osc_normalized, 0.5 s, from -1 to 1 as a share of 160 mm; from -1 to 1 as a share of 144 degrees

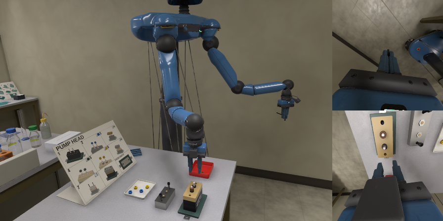R 468 -436 141, 0 1 -100, -87 -50 0, 29. L 520 480 177, 0 0 -100, -55 -84 0, 5. Base. Camera 1031 -1117 659, -71 66 -26, 69 73 -4

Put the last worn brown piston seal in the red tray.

[0.198, -0.371, -0.084, -0.002, 0.002, -0.042, 0.39, 0.000, 0.000, 0.000, 0.000, 0.000, 0.000, 1.00, 0.000, 0.000, 0.000]
